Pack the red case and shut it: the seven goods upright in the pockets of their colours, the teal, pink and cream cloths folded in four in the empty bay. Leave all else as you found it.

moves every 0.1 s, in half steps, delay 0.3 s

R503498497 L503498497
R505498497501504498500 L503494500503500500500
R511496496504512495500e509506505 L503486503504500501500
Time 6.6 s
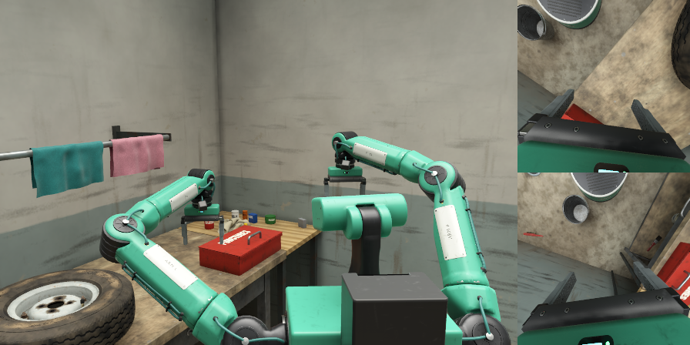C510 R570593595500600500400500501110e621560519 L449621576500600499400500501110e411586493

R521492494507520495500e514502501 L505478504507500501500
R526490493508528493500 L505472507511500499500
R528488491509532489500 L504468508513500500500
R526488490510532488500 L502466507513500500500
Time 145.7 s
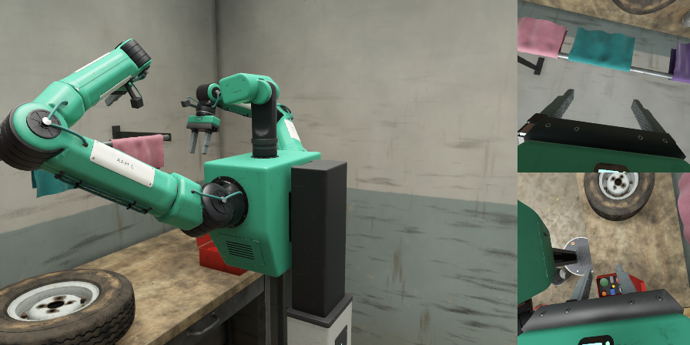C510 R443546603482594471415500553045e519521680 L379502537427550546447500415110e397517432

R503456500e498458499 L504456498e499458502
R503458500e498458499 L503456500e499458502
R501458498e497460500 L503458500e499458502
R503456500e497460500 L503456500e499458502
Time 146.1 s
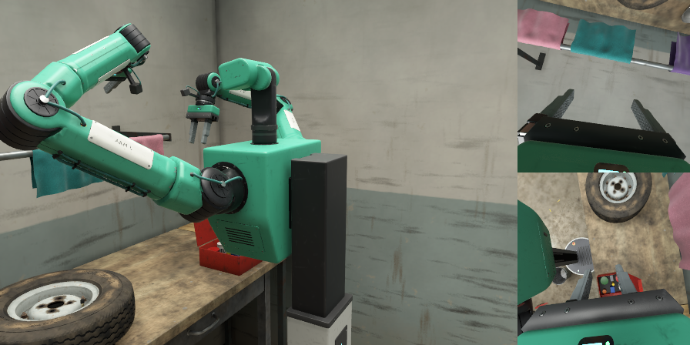C510 R443537603482594471415500553045e519512680 L379493537427550546447500415110e397508432

R503458500e497460500 L504458498e499460502
R504464498e499462502 L504464498e497462500
R504472498e499466502 L503472500e497466497
R503478500e499476502 L503478500e498476499
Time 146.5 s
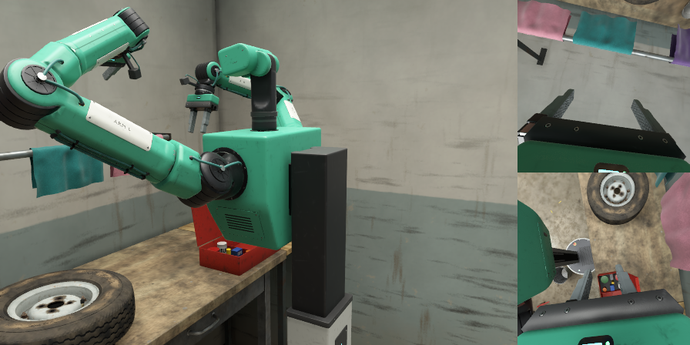C510 R443528603482594471415500553045e519502680 L379484537427550546447500415110e397498432

R503484500e497486500 L504484498e499486502
Re497494500 L504490498
hold
hold
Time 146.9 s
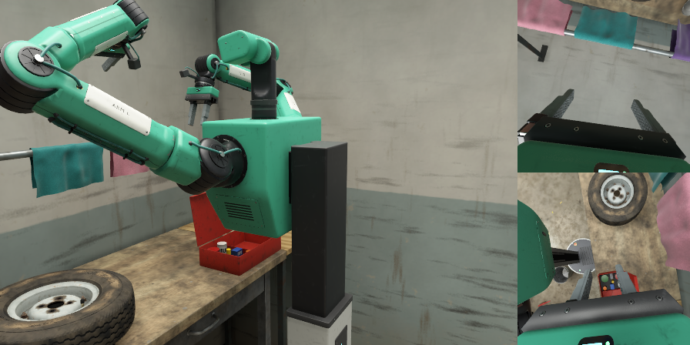C510 R443522603482594471415500553045e519495680 L379479537427550546447500415110e397491431

R501496498 L503498500500500500497
R491494495 L497502497499494494500
R478494492 L491508495500488487494
R465494490 L485514493499482482500
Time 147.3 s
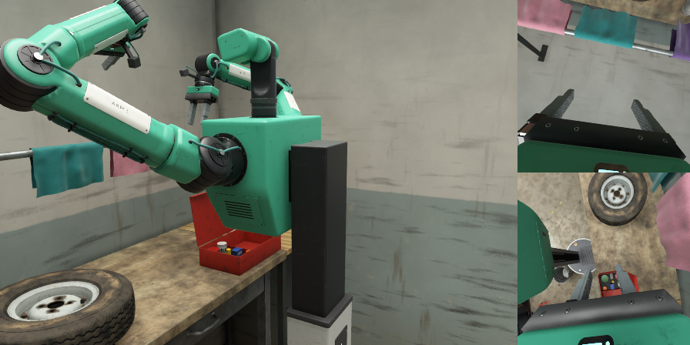C510 R443522603482594471415500553045e519494680 L379478537427550546447500415110e397490431

R454494486 L481518492499478476495
R451494484 L479520494499476473500
R453492485 L479522491497474475495
R454492486 L482520491499474476500
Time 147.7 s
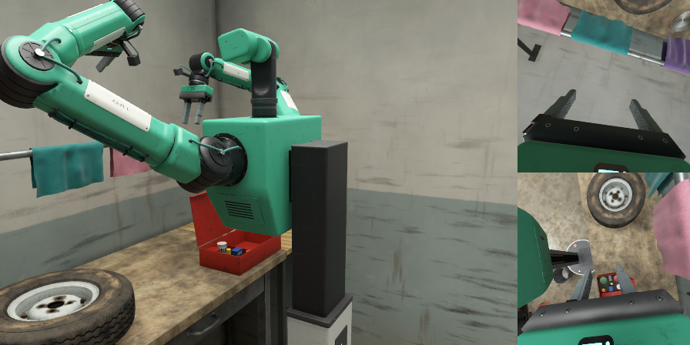C510 R439521601482594471415500553045e514493679 L377480536428556540454504411103e396489433

R454492486e458488479 L483520492500476474495
R453492485e459488477 L483520492499476473500
R453492485e459492477 L483520492497476475495
R453492485 L482520493499474476500
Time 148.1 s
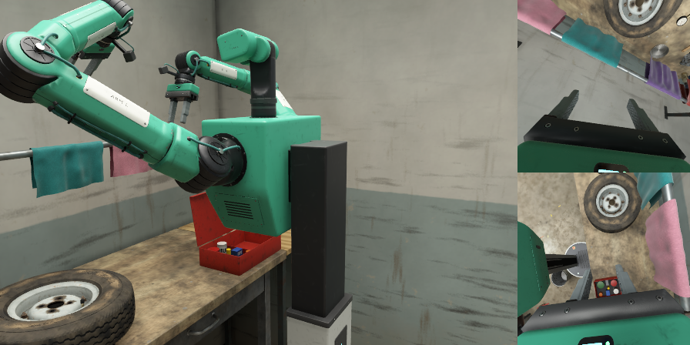C510 R426520598482594471415500553045e504491675 L371486535435572524476511404088e395486438

R453492485 L484518495500474474495e494490521
R454492486 L484518495499476473500
R454494486 L485518493499476473495
R454494486 L485520493500476474500e498492519
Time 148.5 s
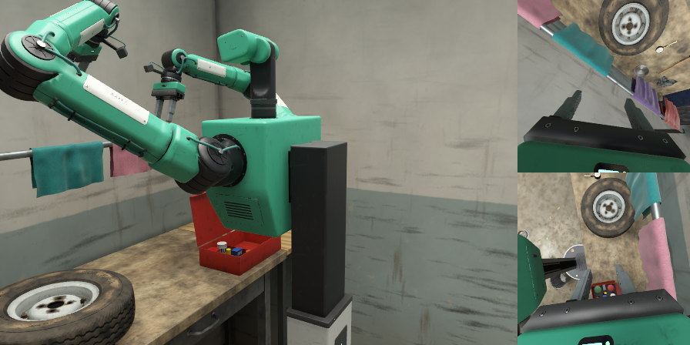C510 R415518594482594471415500553045e495488670 L366491533447584513497513401078e393485442

R453494485 L484518495499476476495e505484517
R453494485 L485516496499474476500e499488520
R454496484 L487516497499474473495e491494524
R454500484 L487518500499476473500e494492523
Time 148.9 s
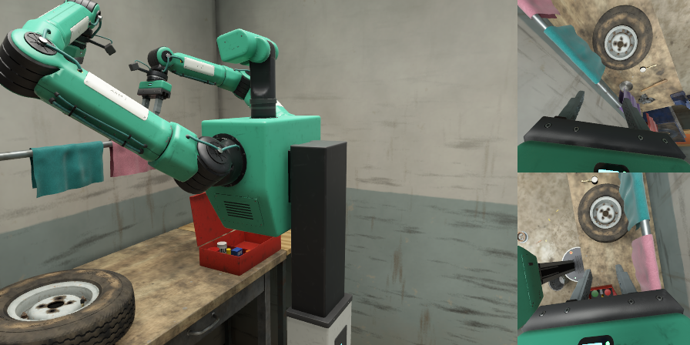C510 R405517592482594471415500553045e486487664 L363495532462592505516511402073e392484445

R453502485 L487520500499476476496e499488520
R456502485 L485520503503476477500e495496519
R457502483 L482522506506476479497
R456504485 L478528511511474480500
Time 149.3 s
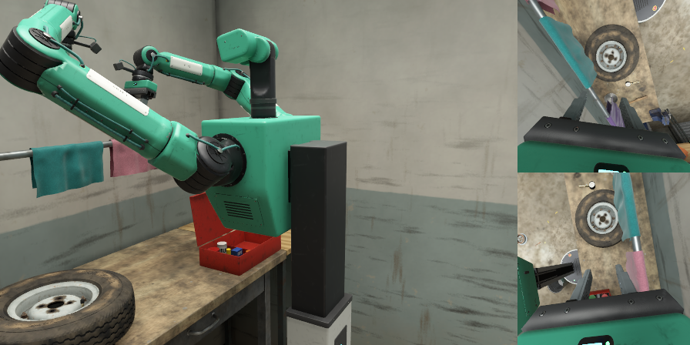C510 R392517587482594471415500553045e477487658 L358500531483599497538504408059e392482449

R454506484 L473532517514472483496
R454506484 L472534521517472483500
R456504485 L474532523517474483497
R457504483 L474532523515474484500
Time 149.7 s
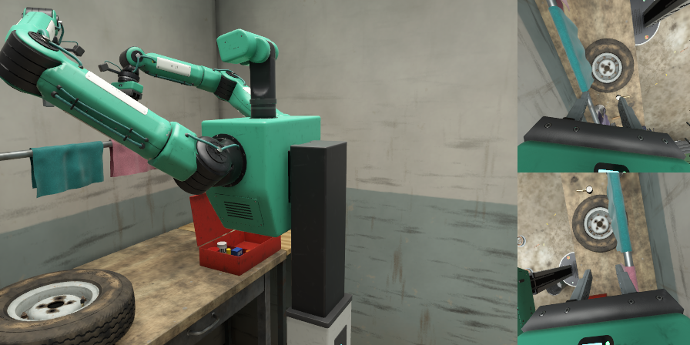C510 R383518584482594471415500553045e469488650 L354505532498600500554502416056e390483451

R457504483 L476532524515472484497
R456504485 L474532526517472483500e484520507
R459504485 L474530523515474484500
R467504486 L481524518513480487500
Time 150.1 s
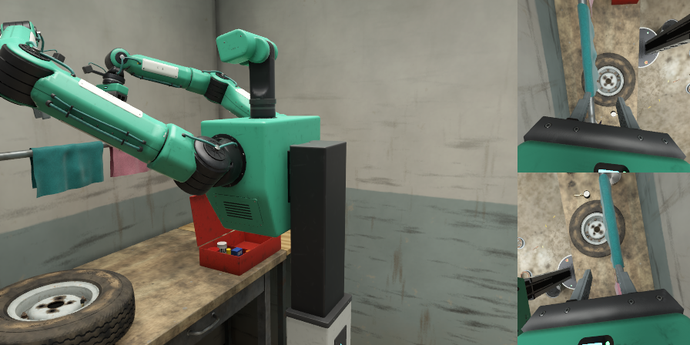C510 R371520580482594471415500553045e461490642 L346514537511598515572503431046e386488452

R479502491 L487516513509486492500
R493498497 L497506507
hold
L507496503500500500500
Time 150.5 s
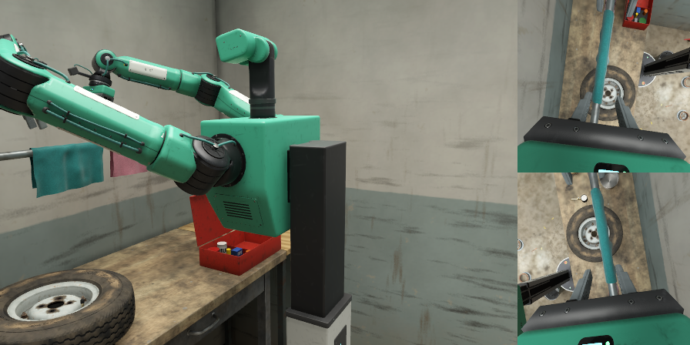C510 R362521576482594471415500553045e454492634 L340521542518594527583500445046e383493453

hold
hold
hold
R503500500
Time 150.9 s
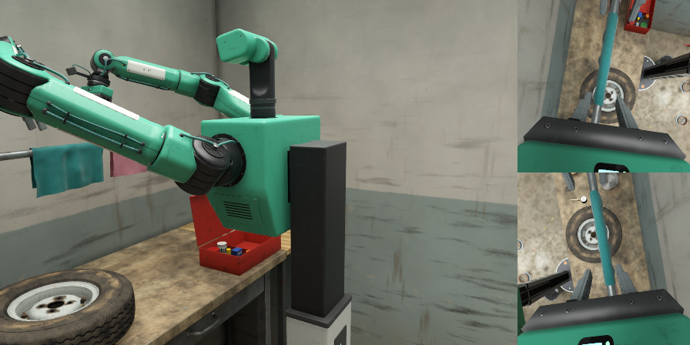C510 R361521576482594471415500553045e453493632 L340521542518594529585500447046e382493453

L506498499
hold
hold
R506496502 L506496502
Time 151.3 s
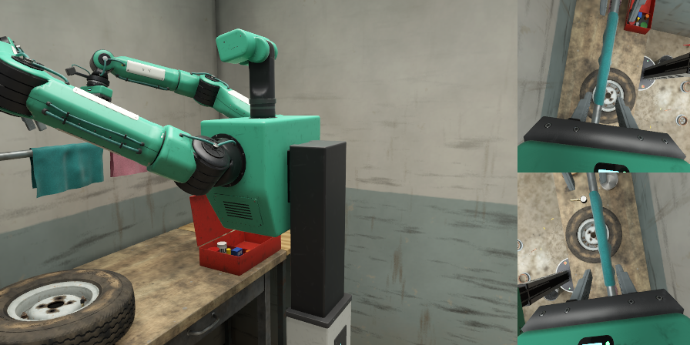C510 R361521576482594471415500553045e453493632 L339521542519594529585500447046e382494453

R507496503 L507496503
hold
hold
hold
